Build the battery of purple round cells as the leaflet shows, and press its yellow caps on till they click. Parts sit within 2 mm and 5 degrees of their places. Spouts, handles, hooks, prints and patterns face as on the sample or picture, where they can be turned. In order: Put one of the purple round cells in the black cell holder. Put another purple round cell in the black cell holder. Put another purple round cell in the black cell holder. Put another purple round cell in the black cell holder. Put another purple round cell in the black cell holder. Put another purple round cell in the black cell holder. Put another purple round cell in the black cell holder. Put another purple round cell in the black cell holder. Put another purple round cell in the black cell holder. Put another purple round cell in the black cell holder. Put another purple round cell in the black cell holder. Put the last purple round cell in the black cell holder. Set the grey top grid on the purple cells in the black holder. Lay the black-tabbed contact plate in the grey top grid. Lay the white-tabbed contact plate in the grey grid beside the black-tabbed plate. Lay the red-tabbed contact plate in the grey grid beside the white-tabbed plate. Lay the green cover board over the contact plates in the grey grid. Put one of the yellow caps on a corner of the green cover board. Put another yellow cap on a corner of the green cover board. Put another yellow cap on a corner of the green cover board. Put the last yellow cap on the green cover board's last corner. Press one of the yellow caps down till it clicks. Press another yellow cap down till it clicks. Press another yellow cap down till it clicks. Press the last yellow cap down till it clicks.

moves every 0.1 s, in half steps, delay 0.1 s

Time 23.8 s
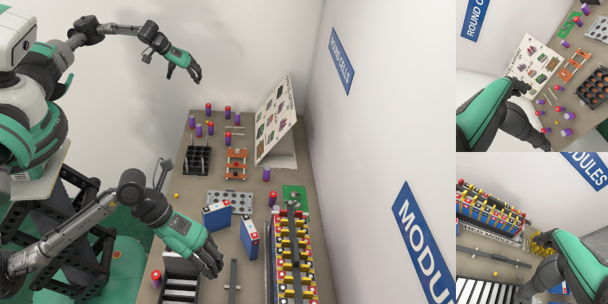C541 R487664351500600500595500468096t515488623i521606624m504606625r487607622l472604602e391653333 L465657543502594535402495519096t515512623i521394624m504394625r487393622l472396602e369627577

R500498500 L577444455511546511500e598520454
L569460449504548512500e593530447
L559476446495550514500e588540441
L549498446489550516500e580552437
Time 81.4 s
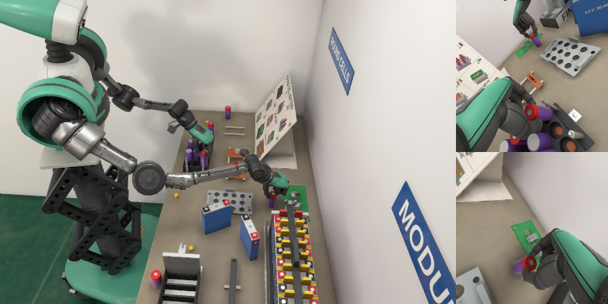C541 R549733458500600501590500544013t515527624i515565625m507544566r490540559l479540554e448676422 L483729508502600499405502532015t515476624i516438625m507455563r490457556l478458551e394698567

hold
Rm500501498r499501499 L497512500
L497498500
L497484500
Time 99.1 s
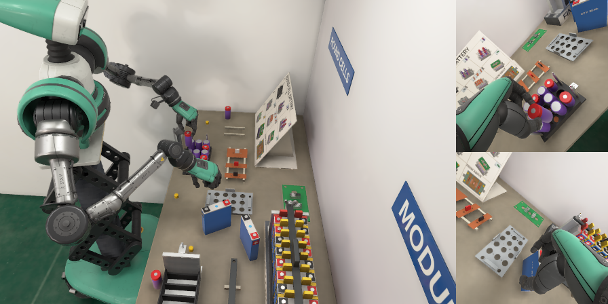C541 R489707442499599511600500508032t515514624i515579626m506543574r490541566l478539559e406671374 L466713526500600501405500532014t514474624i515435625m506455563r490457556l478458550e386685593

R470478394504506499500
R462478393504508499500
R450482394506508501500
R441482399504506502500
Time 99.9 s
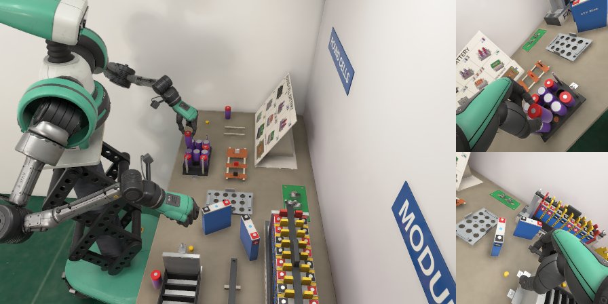C541 R472698401501598520600499500032t515514624i515579626m506543574r490541566l478539560e367674378 L466713526500600501405500532014t514474624i515435625m506455563r490457556l478458550e386685593

R431496409504506502500 Lt503482496
R431514412504506502500
R442544426506504501500
R462578451506504501500
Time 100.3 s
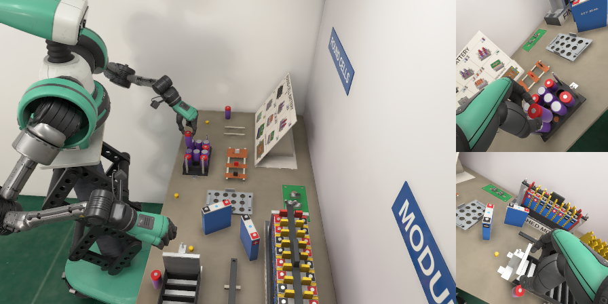C541 R458697383502597523600499496032t515514624i515579626m506543574r490541566l478539560e355676386 L466713526500600501405500532014t515474624i515435625m506455563r490457556l478458550e386685593

R483600475e482514529
R495608494501502502500
R500596500
R501574502
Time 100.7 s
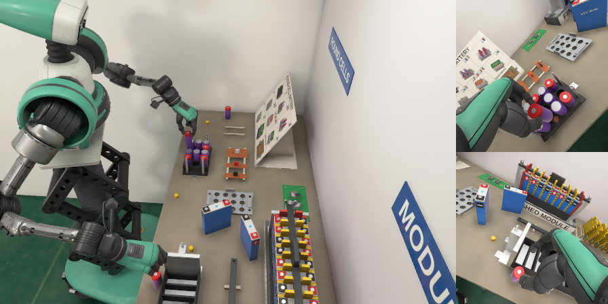C541 R453715376502597526600500494032t515514624i515579626m506543574r490541566l478539560e350678393 L466713526500600501405500532014t515474624i515435625m506455563r490457556l478458550e386685593

R500546500
hold
R498504501
hold
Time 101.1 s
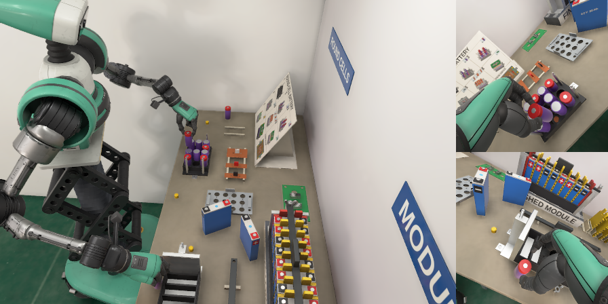C541 R453726376502597526600500494032t515514624i515579626m506543574r490541566l478539560e351681395 L466713526500600501405500532014t515474624i515435625m506455563r490457556l478458550e386685593

hold
R500512500t500505500i500495500 L504500502
R500526500 L508506504
R501534502t500505500i500495500 L506518505
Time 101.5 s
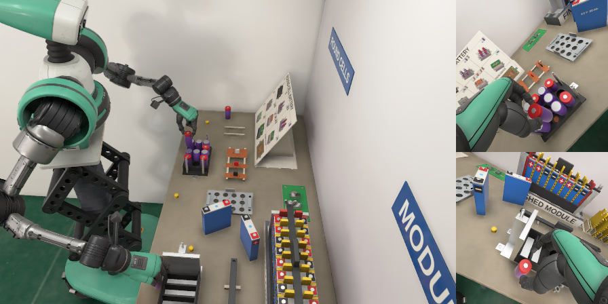C541 R453727376502597525600500494030t515515624i515578626m506543574r490541566l478539560e351681395 L466713526500600501405500532014t515474624i515435625m506455563r490457556l478458550e386685593

R501532502t500504500i500494500 L501532502t501482495
R500520500t500504500i500494500 L500540500
R498508501500502500500t500504500i500494500 L500544500
Rt500504500i500494500 L499546498
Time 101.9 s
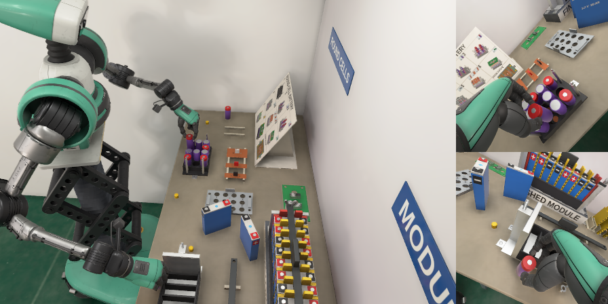C541 R453733377502597526600500494021t515521624i515571626m506543574r490541566l478539560e351683397 L467719526500600501405499532014t515474624i515435625m506455563r490457556l478458550e385686593

Rt500504500i500499500 L500546500
Rt500504500i500499499 L500542500
Rt500505500 L500536500
R499500498t500505500 L499520498
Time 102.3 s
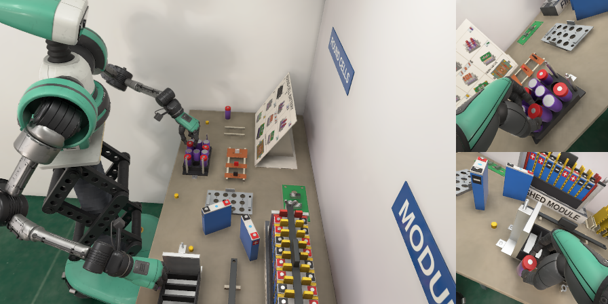C541 R453733377502597526600500493016t515525625i515570626m506543574r490541566l478539560e351683397 L467728526500600501405499532014t515474624i515435625m506455563r490457556l478458550e382688592

Rt500502499i500496499 L500508500
Rt500507498i501489498m500500498r500500498l501500499
Rt501513496i502483496m500500497r500500497l501500497
Rt501516495i502482495m500500497
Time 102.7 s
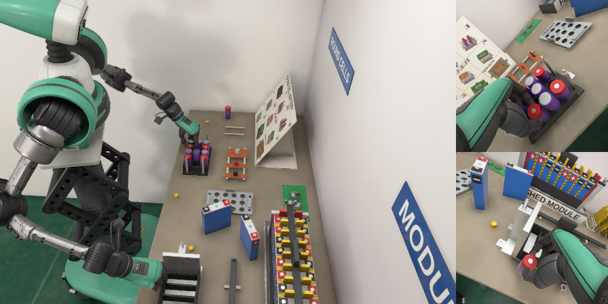C541 R453733377502597526600500493013t515528624i515569625m506543574r490541566l479539559e351683397 L467731526500600501405500533014t515474624i515435625m506455563r490457556l478458550e382688591

Rt501517495m500500497r500500497l501500497
Rm500500497r500500497l501501497
Rm500500497
Rm500500497r500500497l500500498
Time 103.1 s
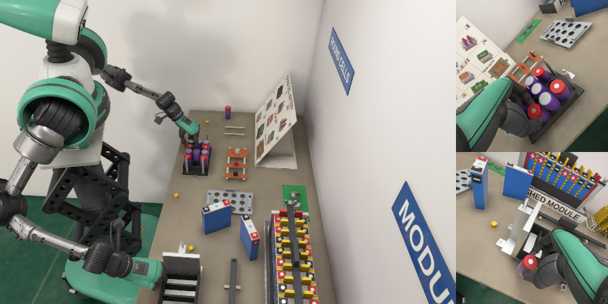C541 R453733377502597526600500493012t515528624i515567625m506544569r490541562l479539555e351683397 L467731526500600501405500533014t515474624i515435625m506455563r490457556l478458550e382688591

Rm500500497l500500498
hold
R501496502m500500497r500501497l500501498 Lt501487497i502513497
R501476502 L500502500t500496499i501504499
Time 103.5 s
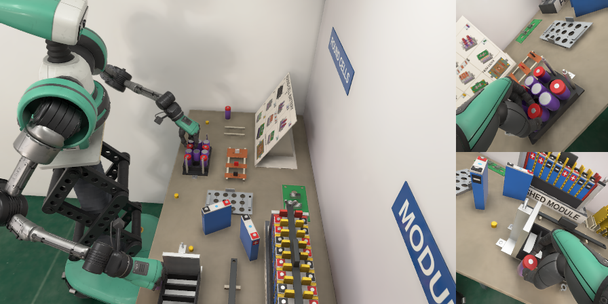C541 R453733377502597526600500493012t515528624i515567625m506544566r490540559l479540553e351683397 L467731526500600501405500533014t515474624i515435625m506455563r490457556l478458550e382688591

R500452500 Lt500501500i500499500
R500420500m500501499r499501499l500501499 Lt500501500i500499500
R500396500 L500500500t500501500i500498500
R500382500500496500500 L500498500t500502500i500498500
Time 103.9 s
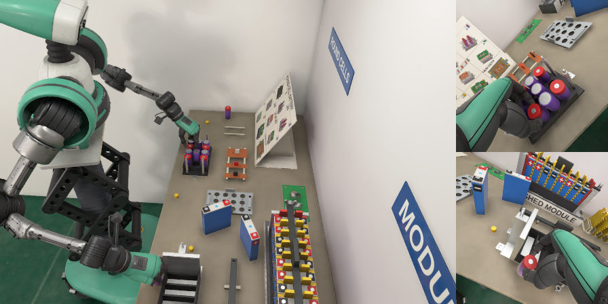C541 R453724377502597525600500493012t515528624i515567625m506544564r490541557l479541551e350681395 L467731526500600501405500532017t515476625i515434626m506455563r490457556l478458550e382688591

R502382503500492500500r500501499l500501500 L500494500t500505500i500494500m500500502r500501502l500501501
R510388520501488502500 L501478502t500510500i500489500m500501506r500503503l501503503
R519402541501486502500 L502460506t500508500i500490500m500500506r500502506l500501504
R531434572500486500500e529484465 L512440521502498499500m500500506r500501504l501502504
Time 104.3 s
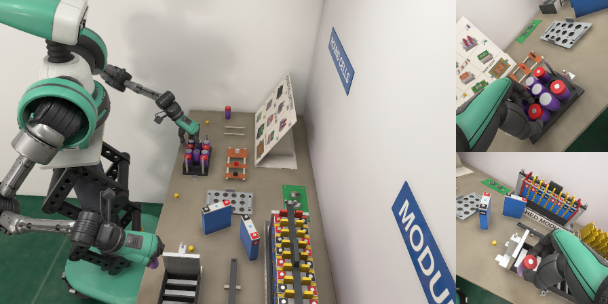C541 R454701378501597525600500498013t515528624i515567625m506544563r490542556l478542551e352676389 L467729526500600501405500533024t515481625i515427626m506456565r490459558l478459552e382688591

R543468594502486499500e531488468 L521432540503496500500m500500505r500500503l501501505
R548494607502484499500 L536444566504494499500m500501504r500500502
R549506609500484500500 L545468584507494499500m500501503r500500502l500499503
R548510610500484500500 L551490595509492498500r500500502l500500502
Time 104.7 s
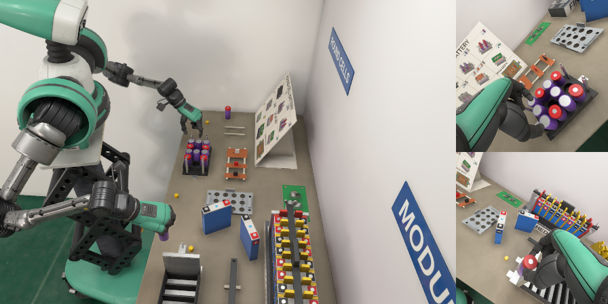C541 R461692395498597526600500508013t515528624i515567625m506544563r490543556l478542551e359673382 L471717534501600503405500530032t515486625i515421626m506456573r490460562l479461557e385683595

R548510610502484499500 L552500596510490497500m500500501r500500502
R548510610502482499500 L553508598510488497500r500500502
R543510611502482499500 L552512596510488497500r500500502
R540510613502482499500e594462462 L552514596512488496500
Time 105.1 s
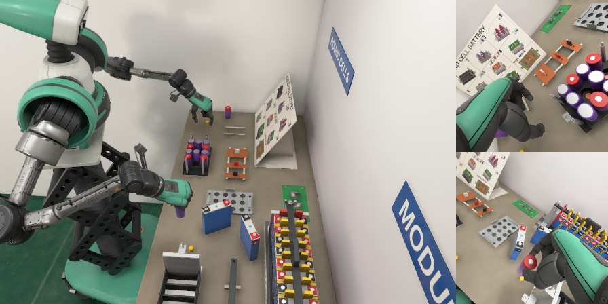C541 R470695418494597525598500520013t515528624i515567625m506544563r490543556l478542551e373671374 L482716554501600509403499524032t514486624i515421626m506457574r490460565l479461559e386679599

R534510615502482499500 L552512596512490496500
R529510615500480497500 L551512595513490497500
R523510611500482497500 L547512590510490497500
R518508588502486499500 L538510572509492498500
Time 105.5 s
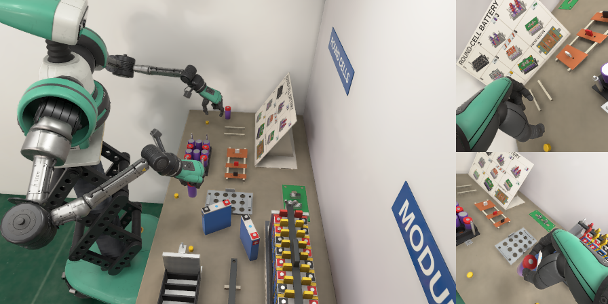C541 R477697441491597524594500533013t515528624i515567625m506544563r490543556l478542551e394661367 L492719574502598517401499516032t514486625i515421626m506457574r490460566l479461559e388676600

R510506558502492499500 L528506552506494498500
R506504541502494499500 L520504535506496498500
R505504539502494499500 L517502532505496496500
R504502545502494499500 L517504532503496498500
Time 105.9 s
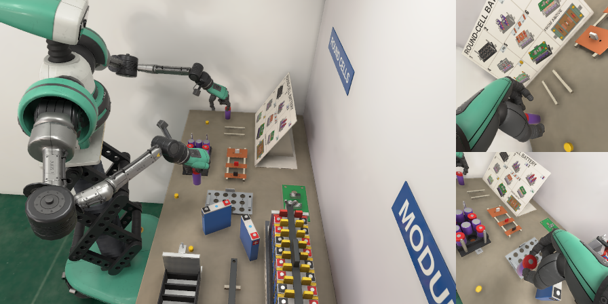C541 R479699455489597523592500540013t515528624i515567625m506544563r490543556l478542551e410649366 L498721586502598522401499512032t514486625i515421626m506457574r490460566l479461559e392676599

R505506562500492500500 L524508547504496499500
R505508590500488500500 L537512567506494498500
R502510613500484500500 L539518573506494498500
R495510621500482500500 L533520558504496499500
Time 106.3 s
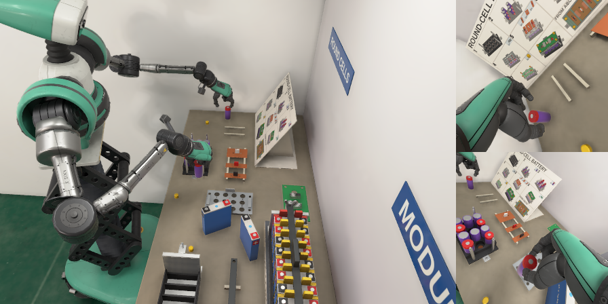C541 R480700468488597523589500546013t515528624i515567625m506544563r490543556l478542551e417667376 L503722596502597525400500508032t515486625i515421626m506457574r490460566l479461559e395675598

R491510619500482500500 L518516536
R488508618502484499500 L507506515502498499500
R485508618502486499500
R485510618502488499500
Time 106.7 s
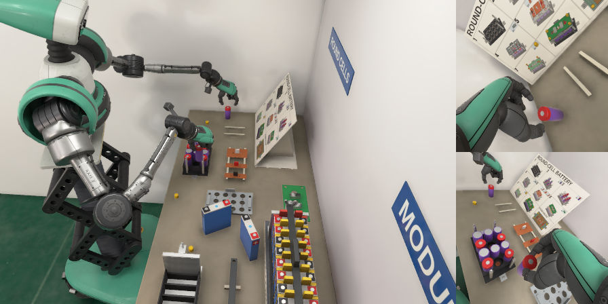C541 R478703492485597521582501557013t515528624i515567625m506544563r490543556l478542551e429681395 L508726605501596527400500506032t515486625i515421626m506457574r490460566l479461559e399675596

R487518614500488500500
R488528608500488500500
R490536589502490499500
R493542556
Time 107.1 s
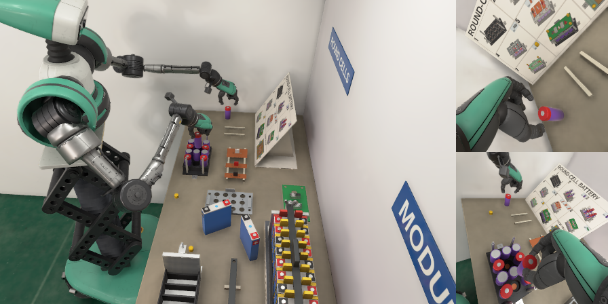C541 R476706513483597519578501563013t515528624i515567625m506544563r490543556l478542551e436687415 L508725604502596527400500506032t515486625i515421626m506457574r490460566l479461559e399675596

R497534525
R498518507
R500504500
R500500497500500500500
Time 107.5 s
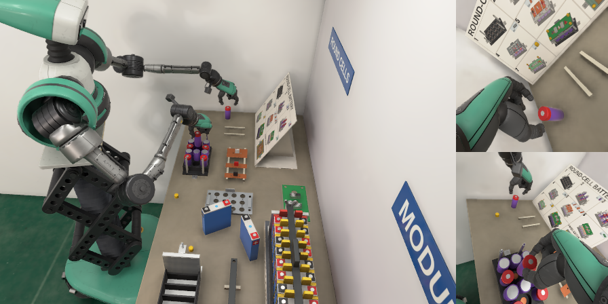C541 R474713524483597519575500566013t515528624i515567625m506544563r490543556l478542551e436689421 L508725604502596527400500506032t515486625i515421626m506457574r490460566l479461559e399675596

hold
L500508500t501495500i500505500
R498500501 L497520500
R498512501501500502500 L494530499500502500500t500495500i500505500
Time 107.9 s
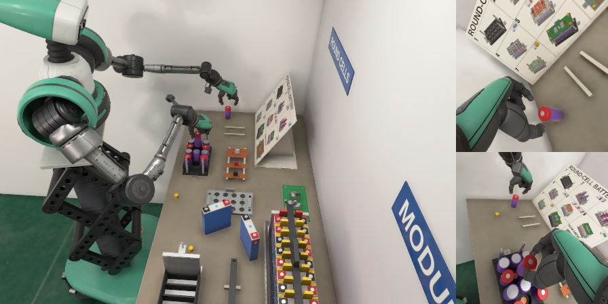C541 R474713524483597519575500566013t515528624i515567625m506544563r490543556l478542551e436689421 L508725604502596527400500506032t515486625i515421626m506457574r490460566l479461559e399675596

R498526501 L494534499t500496500i500506500
R499538498 L497528500t500496500i500506500
R499544498 Lt500496500i500506500
R499546498 Lt500495500i500506500
